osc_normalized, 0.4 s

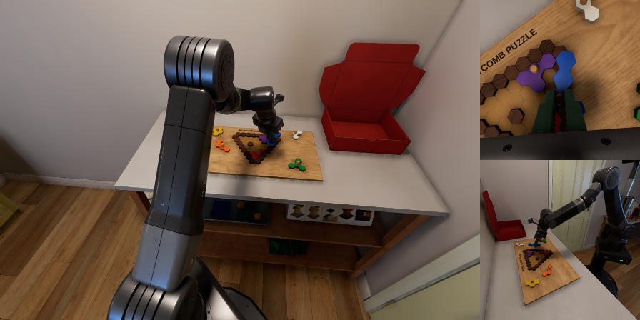R 342 -627 89, 7 -37 -92, -98 -20 0, 11. Camera -108 -57 656, 53 -47 -71, -66 -75 0

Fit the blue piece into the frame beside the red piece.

[0.060, 0.115, 0.003, 0.007, -0.007, 0.471, 1.00]
